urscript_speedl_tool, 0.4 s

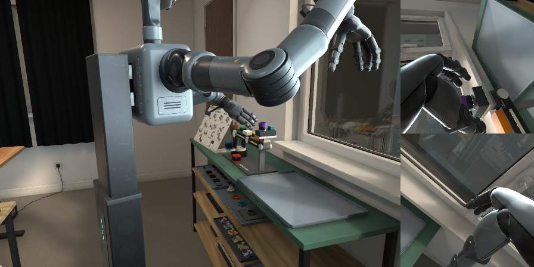R 417 -6 816, 0 100 0, 94 0 35, 96, tips 17 -13 122, 29 106 123, 6 107 125, -18 107 121. L 218 250 1348, 68 68 27, -36 0 93, 74, tips 17 -2 124, 28 -92 125, 6 -92 125, -17 -92 121. Base. Camera 515, 0 21 98, 100 2 0

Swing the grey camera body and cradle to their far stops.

speedl(in_tool([0.000, 0.000, 0.000, 0.00, 0.00, 0.00]), a=5) # right
rq_move(0) # right
set_thumb([0.000, 0.000, 0.000]) # right
set_index([0.000, 0.000, 0.000]) # right
set_middle([0.000, 0.000, 0.000]) # right
set_ring([0.000, 0.000, 0.000]) # right
speedl(in_tool([-0.008, -0.054, 0.031, 0.15, -0.07, 0.13]), a=5) # left
rq_move(59) # left
set_thumb([0.000, 0.000, 0.000]) # left
set_index([0.000, 0.000, 0.000]) # left
set_middle([0.000, 0.000, 0.000]) # left
set_ring([0.000, 0.000, 0.000]) # left
set_base([0.000, 0.000, 0.000])
